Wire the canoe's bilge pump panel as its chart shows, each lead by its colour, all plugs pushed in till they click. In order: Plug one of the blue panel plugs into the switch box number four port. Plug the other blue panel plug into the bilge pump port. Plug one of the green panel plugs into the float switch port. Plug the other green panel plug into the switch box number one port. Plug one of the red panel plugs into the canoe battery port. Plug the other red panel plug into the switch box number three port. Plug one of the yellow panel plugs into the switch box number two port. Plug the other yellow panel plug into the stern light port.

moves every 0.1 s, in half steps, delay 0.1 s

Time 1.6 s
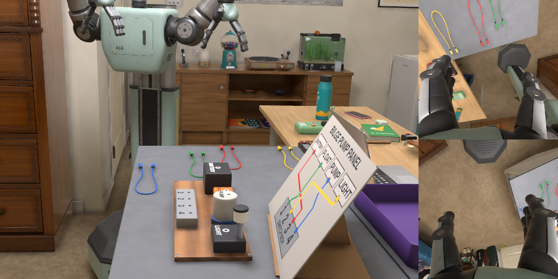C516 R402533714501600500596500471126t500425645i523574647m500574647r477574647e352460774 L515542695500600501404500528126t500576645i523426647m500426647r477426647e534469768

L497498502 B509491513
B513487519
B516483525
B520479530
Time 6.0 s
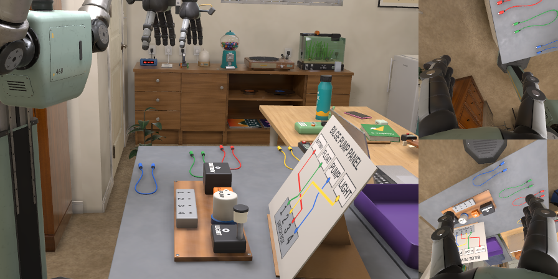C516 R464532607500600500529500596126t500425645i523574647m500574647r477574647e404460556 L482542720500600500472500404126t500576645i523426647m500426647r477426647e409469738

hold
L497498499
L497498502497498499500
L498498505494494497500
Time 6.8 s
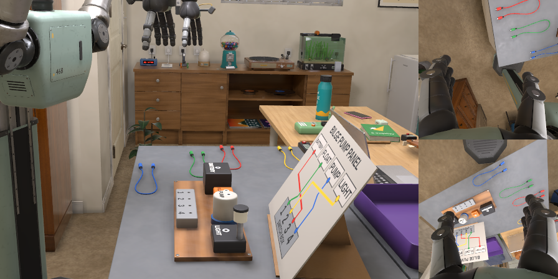C516 R464532607500600501529500596126t500425645i523574647m500574647r477574647e404460556 L483542723504600492481492402126t500576645i523426647m500426647r477426647e406473743

L505502518480482493500e483534535
L509504520477480492500e483542539
L512508521475478491500e482548542
L513510518473476492500e484556546
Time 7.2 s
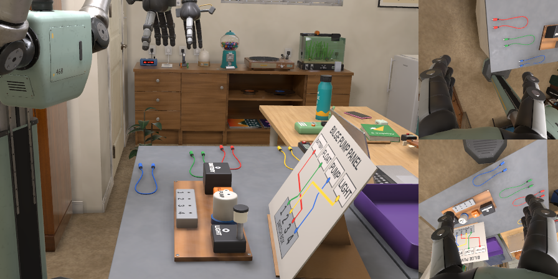C516 R464532606500600501529500596126t500425645i523574647m500574647r477574647e404460556 L486544727512596476495476403126t500576645i523426647m500426647r477426647e402481752

L516512516470476492500e487562546
L520516512467476494500e492566543
L525518504466478496500
L531520498464478497500
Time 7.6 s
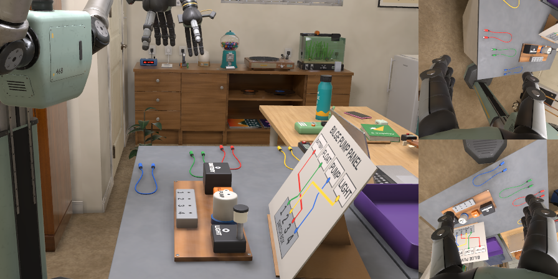C516 R464532607500600501529500596126t500425645i523574647m500574647r477574647e404460556 L490547729521589459509456411126t500576645i523426647m500426647r477426647e399492759

L535522492464480497500
L539520483463482500500
L544518473464486502500e533582525
L548516464464488504500e543582519
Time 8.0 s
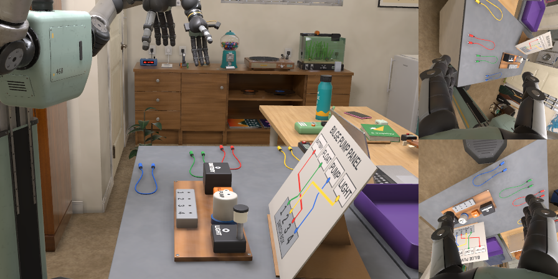C516 R464532607500600501529500596126t500425645i523574647m500574647r477574647e404460556 L499551726528574439521434428126t500576645i523426647m500426647r477426647e402508767

L551512455466490505500e545570511
L550510451467492507500e549562505
L548508448471492509500e554556497
L546506447475494512500e557550495
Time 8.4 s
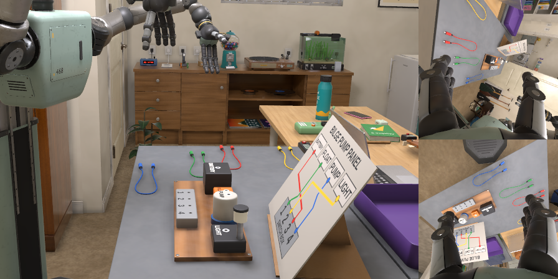C516 R464533606500600501529500596126t500425645i523574647m500574647r477574647e404460556 L512555715529557423530418451126t500576645i523426647m500426647r477426647e414527769

L544502448477496513500e559538490
L544498443480496514500e558526486
L540496441485498513500
L538490437487500514500
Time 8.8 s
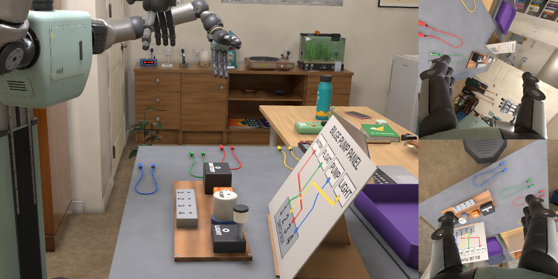C516 R464532606500600501529500596126t500425645i523574647m500574647r477574647e404460556 L521555704526549417539416463126t500576645i523426647m500426647r477426647e424533767

L533488433490500515500
L529484429493502513500e556498473
L524480425496504514500e554482474
L519478423499504514500e553476468
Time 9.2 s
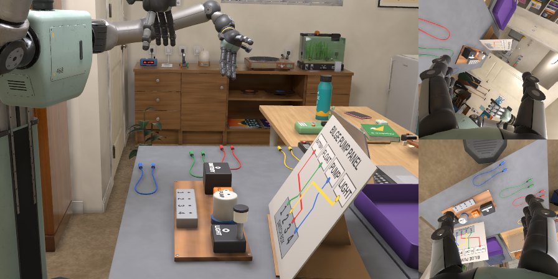C516 R464532606500600501529500596126t500425645i523574647m500574647r477574647e404460555 L529552688518546413549419468126t500576645i523426647m500426647r477426647e439533761

L514476423502504512500e550472470
L511478430504504511500e546468467
L507476439505502509500e537472472
L504478450504502507500e530470472
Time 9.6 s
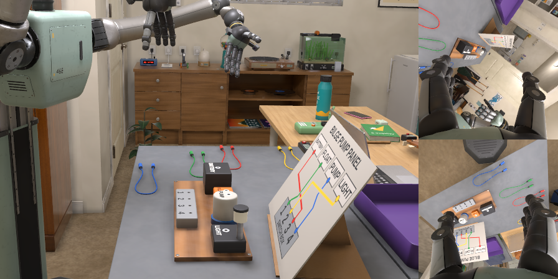C516 R464532606500600501529500596126t500425645i523574647m500574647r477574647e404460556 L532548674512549414555424465126t500576645i523426647m500426647r477426647e447528756

L502478455506502506500e527470475
L502480462506500506500e523470476
L500484468507500505500e519474480
L500484475506500503500e514476483
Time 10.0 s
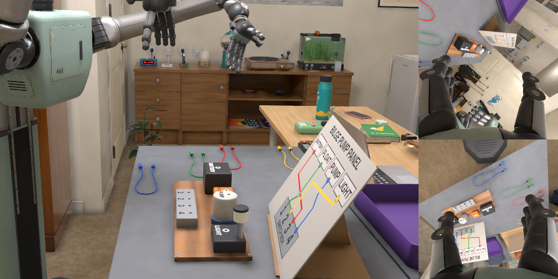C516 R464533606500600500529500596126t500425645i523574647m500574647r477574647e404460556 L533544665509554416558429461126t500576645i523426647m500426647r477426647e453520749

L500486479504498503500e510480485
L498488485503498501500
L497492490503500501500
hold
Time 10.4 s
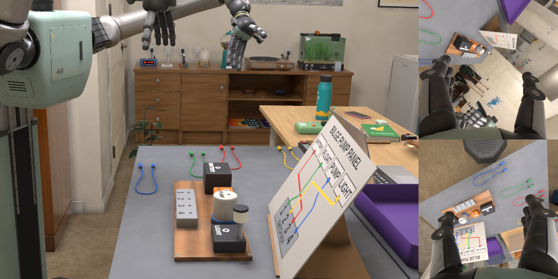C516 R464532606500600500529500596126t500425645i523574647m500574647r477574647e404460556 L533542662509556417560431459126t500576645i523426647m500426647r477426647e454517747

hold
hold
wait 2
L494496497
L494494497
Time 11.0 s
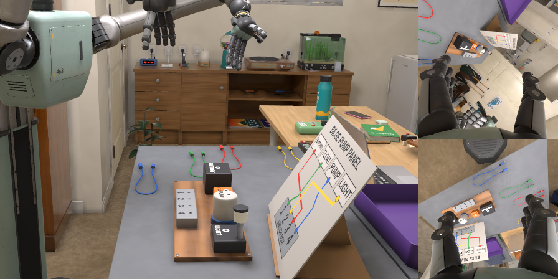C516 R464532606500600501529500596126t500425645i523574647m500574647r477574647e404460556 L533542662508556418560431459126t500576645i523426647m500426647r477426647e454517747

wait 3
Li500499500r500499500
Li500494497r500494497
Li500484492r500484492
Li500480488r500480488
